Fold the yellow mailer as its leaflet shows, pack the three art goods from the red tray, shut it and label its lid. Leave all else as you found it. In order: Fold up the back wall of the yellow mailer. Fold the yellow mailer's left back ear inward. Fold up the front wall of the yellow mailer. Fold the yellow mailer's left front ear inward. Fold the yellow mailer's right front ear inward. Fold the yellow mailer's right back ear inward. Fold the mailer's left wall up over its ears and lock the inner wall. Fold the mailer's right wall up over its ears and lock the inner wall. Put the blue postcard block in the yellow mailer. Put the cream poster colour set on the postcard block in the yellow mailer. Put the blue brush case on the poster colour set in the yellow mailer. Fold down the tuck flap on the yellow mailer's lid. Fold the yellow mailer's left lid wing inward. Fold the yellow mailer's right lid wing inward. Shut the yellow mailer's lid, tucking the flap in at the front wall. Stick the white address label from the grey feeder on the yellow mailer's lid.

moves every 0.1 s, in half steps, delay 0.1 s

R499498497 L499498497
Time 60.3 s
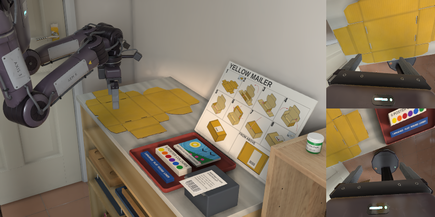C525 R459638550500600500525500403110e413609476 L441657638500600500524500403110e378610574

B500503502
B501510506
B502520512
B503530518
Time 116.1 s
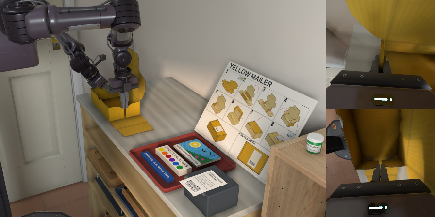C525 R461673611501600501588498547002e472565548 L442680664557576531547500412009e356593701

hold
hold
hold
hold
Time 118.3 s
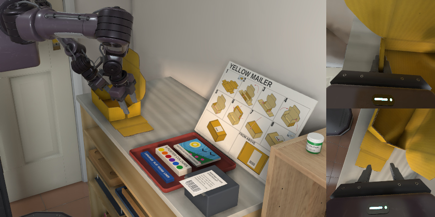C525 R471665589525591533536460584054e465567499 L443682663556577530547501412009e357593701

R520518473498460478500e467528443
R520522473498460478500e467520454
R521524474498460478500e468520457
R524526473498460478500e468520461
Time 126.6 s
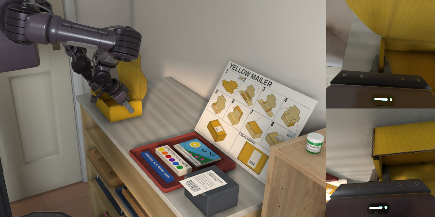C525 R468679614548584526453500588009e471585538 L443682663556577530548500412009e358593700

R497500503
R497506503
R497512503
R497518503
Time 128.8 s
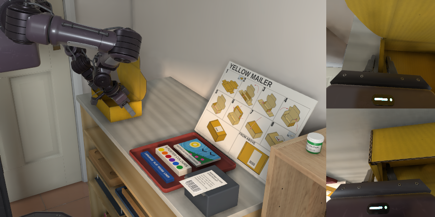C525 R468682615548584526453500588031e471586539 L443682663556577530548500412030e357593701

R496500498
R496496498 L499496497
R497486497 L497486497
R491464494499502502500 L492462493
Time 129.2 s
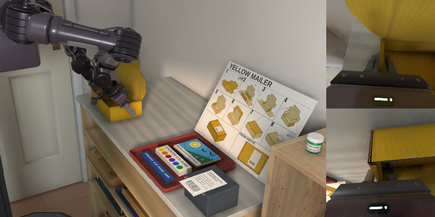C525 R468681615548584526453500588031e471586539 L443681663556577531548501412030e357593701

R484440487498502504500 L486440492e481486510
R482426471497504507500 L475422503498504499500
R488424456497510512509e509458471 L468416515496512500507
R499446450501528520500e508446475 L466438529493530501500
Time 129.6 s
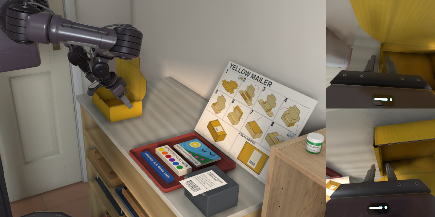C525 R465670612545586524454499589031e472582536 L440669663557577529546500411030e351590703

R510474448501546529517e508442475 L470462537488550502514
R520490441502552533500e502458453 L470472548484558502500
R525494433504554532513 L469472554484560502520
R533496420504554532500 L476472548485560500500
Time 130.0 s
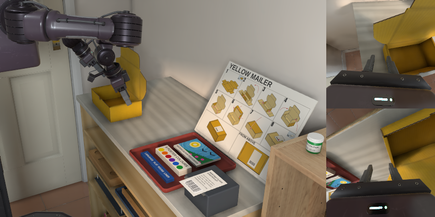C525 R468662598531594512488491599054e472571523 L432658673561579499510491401048e323574703

R544496414504554532512 L487472538484560498500
R559502414504554528500 L501470529486558488500
R575506418502552522509 L512468522489554474497
R586510423500546515500 L521468513489552469500
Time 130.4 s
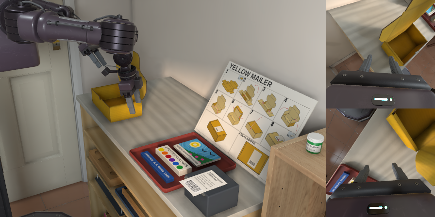C525 R477661582515599507527489596068e469571507 L430652681557575468471482406050e319572703

R590510427499540508509 L527468507489552468496
R592512428498536506500e492494482 L533466505489552468500
R595514426498534506509 L535466504489552468500
R595512426500534506500 L536468502489552469500e601504511
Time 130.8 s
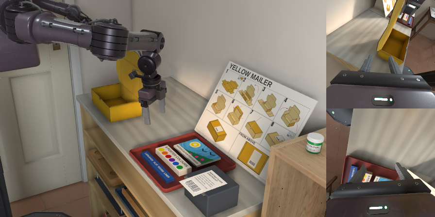C525 R496664566508600503557493582086e465570499 L436646684555558440433487427046e328574705

R593512426500536506509 L532468500489548469500
R592512428498536506500 L518478499493528480500
R587510430498534504506 L503492497
R574506441500528504500
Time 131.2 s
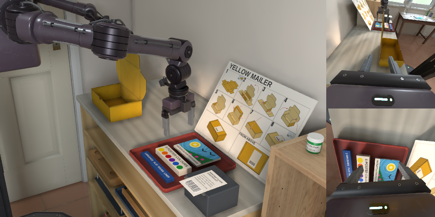C525 R518667550502600501577498564104e466571501 L443640685542542420412498453046e346575706

R556504454499522502500 L494498498500500500500
R530502473498514499500
R510500491500504500500
R500500500500500500500
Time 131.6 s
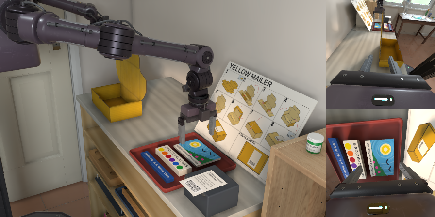C525 R530668540500600500587500550110e468573507 L443639684542542420412499453046e346575706

hold
hold
hold
R497498497 L496498498
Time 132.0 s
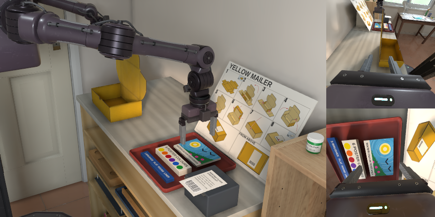C525 R531669540500600500587500550110e468573507 L443639684542542420412499453046e346575706

L494498500
hold
hold
hold
R496520500
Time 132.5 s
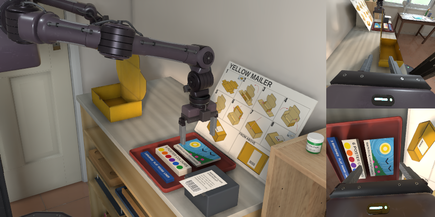C525 R531668539500600500587500550110e468573507 L442639684542542420412498453046e345574706

R493544501
R494552500
R497548501
R497542501
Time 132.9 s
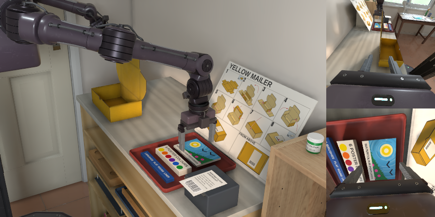C525 R530676540500600500587500549110e469577509 L442639685542542420412498453046e345574706

R496530498
R496514498
hold
hold
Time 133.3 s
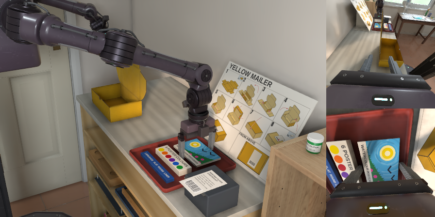C525 R530683540500600500587500550110e469580512 L442639685542542420412498453046e345574706

R496498498500502500497
hold
hold
hold
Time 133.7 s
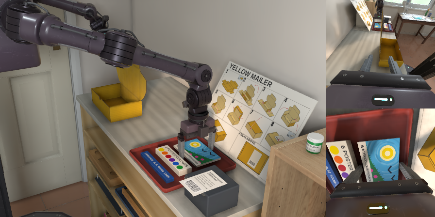C525 R530683540500600500587500549110e469580512 L442639685542542420412498453046e345574706

hold
R498498499500500500497
hold
R496498498500500500497
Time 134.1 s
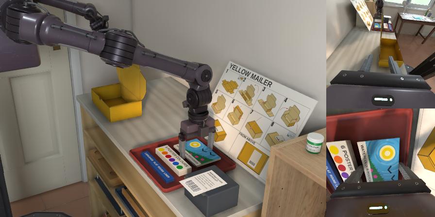C525 R530683540500600500587500549104e469580512 L442639685542542420412498453046e345574706

hold
R498498499500500500497
hold
R496498498500500500497
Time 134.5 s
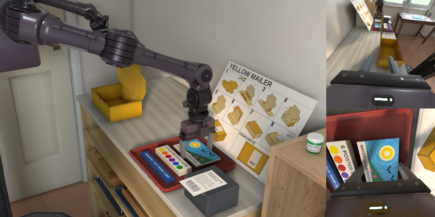C525 R530683540500600500587500549100e469580512 L442639685542542420412498453046e345574706

hold
hold
R496472500
R491444505
R479418515
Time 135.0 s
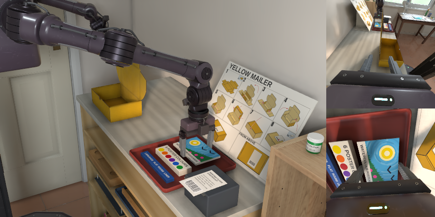C525 R530678540500600500587500549100e469578509 L442639685542542420412498453046e345574706

R458412524e494458467
R426436543e488468465
R397468562
R386484568
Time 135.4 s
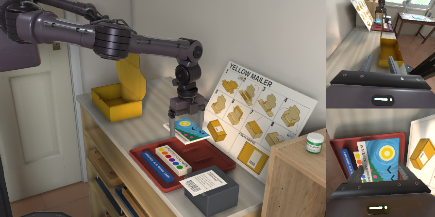C525 R518665548500600500587500549100e466571502 L442639684542542420412499453046e345574706

R383488569
R383488569500502500500
R384488572e512490522
R388492578e523478544
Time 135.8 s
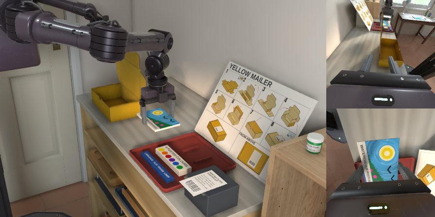C525 R493662563501600500588499548100e464572498 L442639685542542420412498453046e346574706

R398492586e529480566
R410496599e532484591
R421500608e531484614 Le509500499
R430504612e523494624
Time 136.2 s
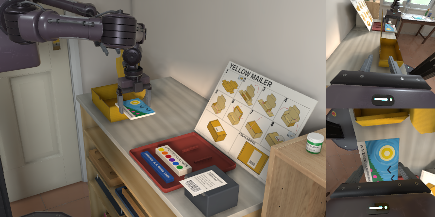C525 R472661584501600500588499548100e470567511 L442639685542542420412498453046e345574706

R435502616e513500626
R435502616e500492632
R436504614e488494631
R438504609e475488624
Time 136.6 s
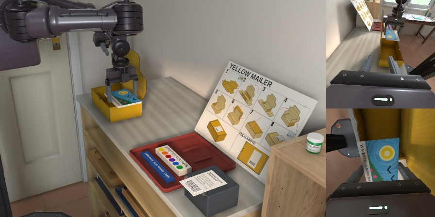C525 R458662610500600500588500548100e473566540 L442639685542542420412499453046e346574706

R444502600e467488612
R456498581e466496590
R465500559
R482500529 L500498494
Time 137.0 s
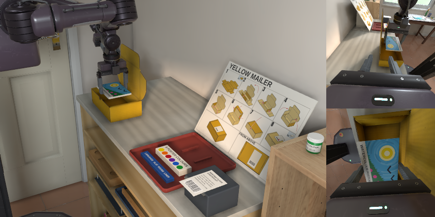C525 R447663631500600500588500548100e466564564 L442640685542542420412498453046e345574706

hold
hold
hold
hold
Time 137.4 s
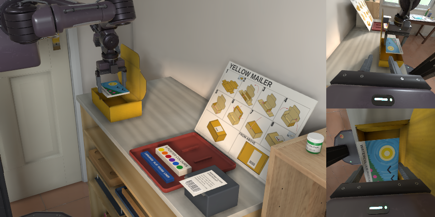C525 R446663633500600500588500548100e465565568 L442639685542542420412498453046e345575706

hold
hold
R502498496
hold
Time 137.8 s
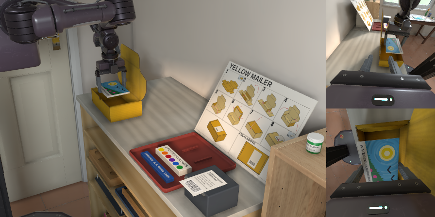C525 R446663634500600500588500548100e465565568 L442640685542542420412498453046e345575706

R500498496
hold
hold
R511520505
R522540509
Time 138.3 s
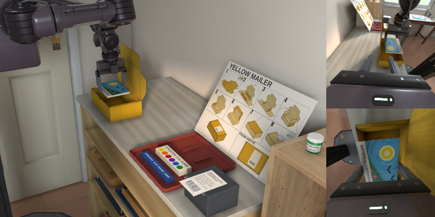C525 R446663633500600500588500548100e465565568 L442639685542542420412498453046e345575706

R517552507
R504556502
R499558497
R499554497
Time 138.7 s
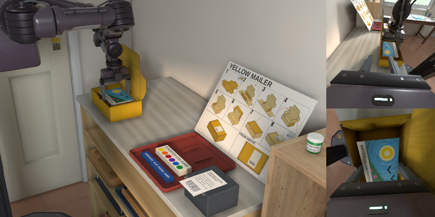C525 R449674635500600500588500548100e463571570 L442640685542542420412498453046e345575706

R500544496
R500534496
R499518497
R498504499502500501504
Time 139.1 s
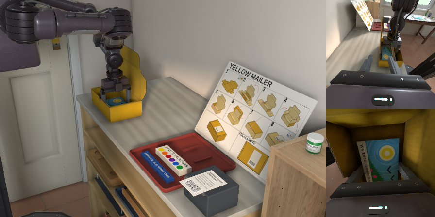C525 R449685635500600500588500548100e462578572 L442639685542542420412498453046e345575706

hold
hold
hold
hold
hold
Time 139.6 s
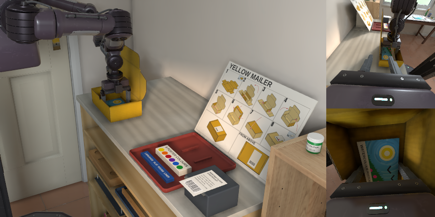C525 R449686635500600501588500548100e462578572 L442639685542542420412498453046e345575706

hold
hold
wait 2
R500472496e502478501
R500440496
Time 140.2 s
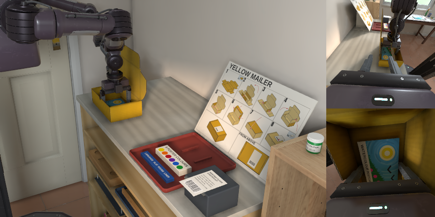C525 R449686635500600501588500548104e462578572 L442639685542542420412498453046e345575706

R497410497
R500396489500500500491
R518410456
R536438417498500499479
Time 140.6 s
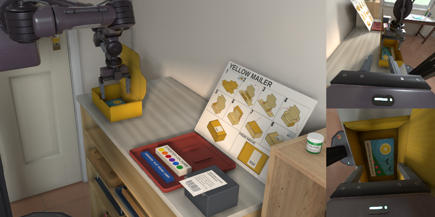C525 R449668635500600501588499548104e465568568 L442639685542542420412498453046e345574706

R549470390e535470400
R554494377499500502468e528480388
R554504373e520492383
R554504373500500500488e509494378
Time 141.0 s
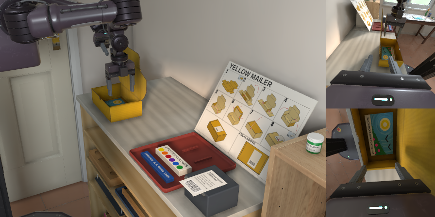C525 R459660613500600501588500548078e472561546 L442640685542542420412498453046e345575706

R559506377e498496384
R564510381e488502391
R567514383e481504399
R570518386e476504410
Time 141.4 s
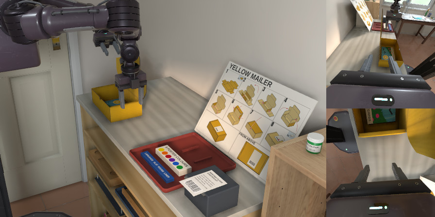C525 R472661586500600501588500548066e471560519 L442639685542542420412498453046e345575706

R572518387e473510422
R570518386e469526423
R571520384
R573518385498498499500
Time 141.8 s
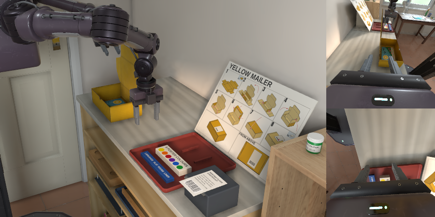C525 R488666561500600501588500548066e464563498 L442639685542542420412499453046e345575706

R568516392
R562516400
R554512414
R542508433
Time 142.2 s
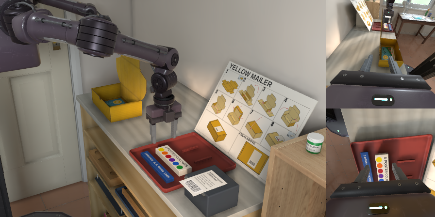C525 R503670537500600500587500549066e458566488 L442639684542542420412498453046e345575706

R522504462
hold
hold
hold
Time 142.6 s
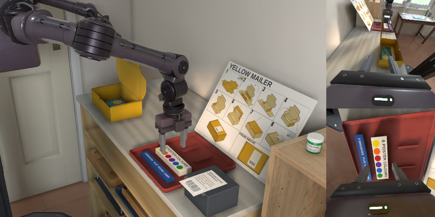C525 R509671527500600500587500549066e457567487 L443639684542542420412498453046e345575706

hold
hold
R499498502
hold
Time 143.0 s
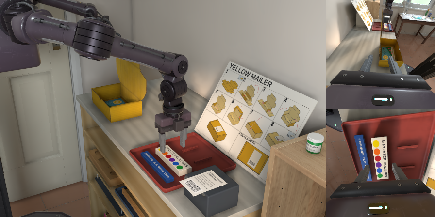C525 R509671528500600500587500549066e457567487 L442639684542542420412498453046e345575706

R497498501
hold
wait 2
R498530499
R497560501500498500497
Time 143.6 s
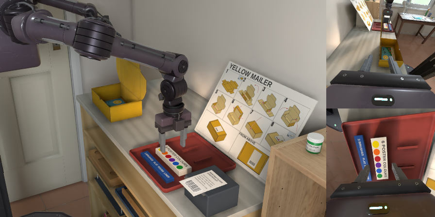C525 R509672528500600500587500549066e458567488 L442639684542542420412498453046e345575706

R497564501
R498548499
R496526498501500498497
hold
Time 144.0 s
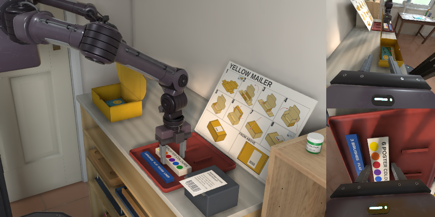C525 R509684528500600500587500549063e460571491 L443640685542542420412498453046e345575706

hold
hold
R500498500500500500497
hold
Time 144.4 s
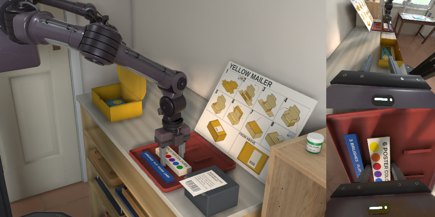C525 R509685528500600500587500549060e460571491 L442639684542542420412499453046e345575706

R498500499500500500497
hold
R498498499500500500497
hold
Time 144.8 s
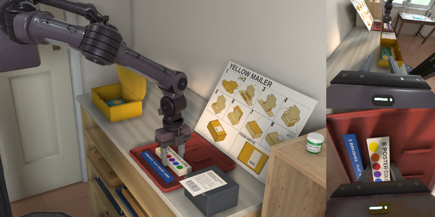C525 R509685528500600500587500549054e460571491 L442639684542542420412498453046e345575706

R498498499500500500497
hold
R498498499500500500497
hold
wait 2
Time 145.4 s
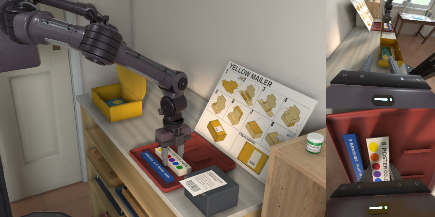C525 R509685528500600500587500549048e461571492 L442639684542542420412498453046e345575706

R497472501
R494444504
R488420514
R478412528
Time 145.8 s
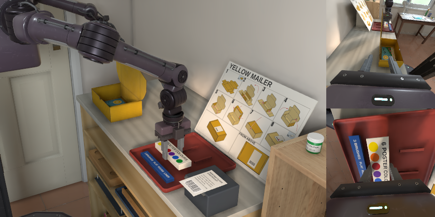C525 R508674530500600500587500550048e458568488 L443639684542542420412498453046e345575706

R457430558500502500500
R436458588
R427476604e525488534
R426484606e533488550
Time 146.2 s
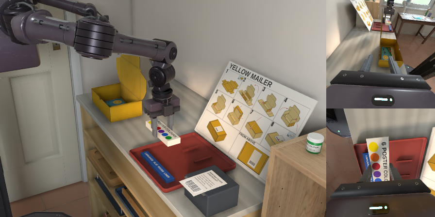C525 R498664544501600500587499549048e458566488 L442639684542542420412498453046e345575706

R426486606e537492563
R425488605e537492567
R426490606
R428494607
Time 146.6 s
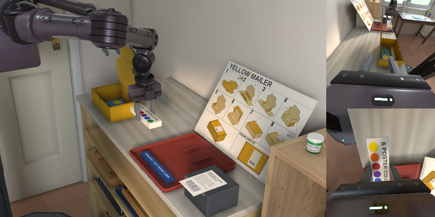C525 R483661568500600500587500549048e465564499 L442639685542542420412498453046e345575706

R432498608
R435500612e526504610
R437502612e517506617
R438502611e507508621
